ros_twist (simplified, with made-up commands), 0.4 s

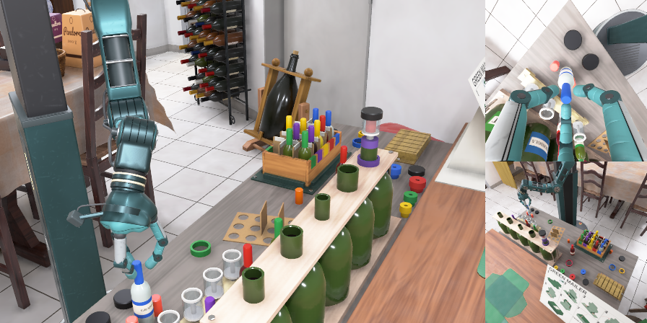R -56 -470 141, 0 0 -100, 68 74 0, 29, tips 0 -22 153, 19 11 152, -20 11 152. Base. Camera -242 -1294 751, 41 80 -44, 88 -47 -4

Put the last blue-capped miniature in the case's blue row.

twist: {linear: {x: 0.000, y: 0.000, z: -0.009}, angular: {x: 0.00, y: 0.00, z: 0.00}}
gripper: {position: 0.014}
thumb: {thumb_x: 0.000, thumb_y: 0.016, thumb_z: 0.000}
index: {index_x: -0.011, index_y: -0.006, index_z: 0.000}
middle: {middle_x: 0.012, middle_y: -0.007, middle_z: 0.000}
cmd_vel: {linear: {x: 0.000, y: 0.000}, angular: {z: 0.000}}
